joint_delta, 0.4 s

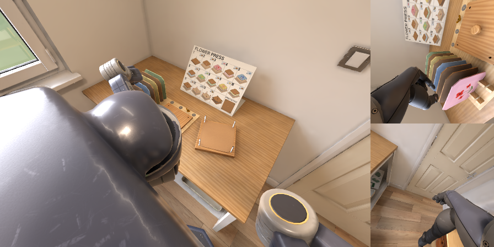R joints -46 68 81 127 -41 -98 -67, 421 -256 1054, 0 0 -100, 100 0 0, 96, tips 15 -12 123, 21 106 124, 4 106 125, -13 107 122, -28 104 102. L joints 75 39 13 85 16 -80 -91, 188 767 1034, -22 66 -72, -97 -20 11, 4, tips 14 -34 124, 15 -61 126, 6 -43 74, -10 -40 66, -21 -39 59. Torso joints 650. Base. Head 58 50. Camera 73 68 1506, 34 54 -77, 85 -53 0

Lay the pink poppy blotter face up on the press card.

R501500500499500500500500 L526529537408513568523501t500500500i500500500m500500500r500500500l500500500 B500500500
